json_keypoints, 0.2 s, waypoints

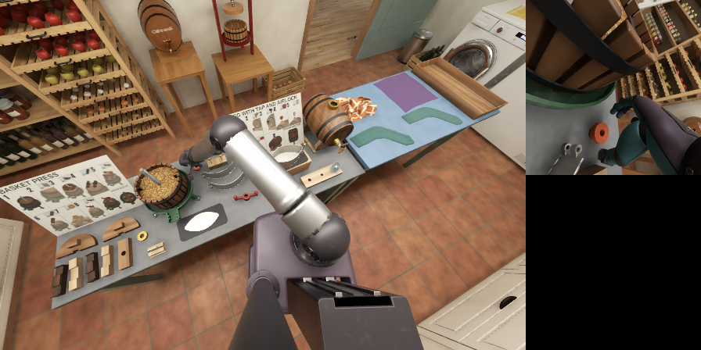R 496 525 72, 28 -7 -96, 20 98 -1, 68, tips 15 5 124, 24 88 125, 6 89 125, -10 40 66, -21 39 59. Base. Camera 6 156 911, 45 -1 -89, -2 -100 0
{"arm": {"points": [462.2, 532.8, 187.0, 487.4, 481.8, 72.6, 504.7, 567.8, 71.7], "thumb": [14.8, 5.5, 124.2], "index": [24.2, 88.0, 125.2], "middle": [6.1, 88.5, 125.1], "ring": [-10.1, 40.3, 65.6], "little": [-21.4, 39.3, 59.1]}, "base": [0.0, 0.0, 0.000]}

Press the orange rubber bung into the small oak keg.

{"arm": {"points": [465.0, 532.4, 176.4, 490.5, 482.3, 61.6, 507.7, 568.4, 61.5], "thumb": [14.9, 5.5, 124.3], "index": [24.1, 88.1, 125.2], "middle": [6.1, 88.9, 125.4], "ring": [-10.2, 40.2, 65.6], "little": [-21.1, 39.3, 59.1]}, "base": [0.1, 0.0, 0.001]}
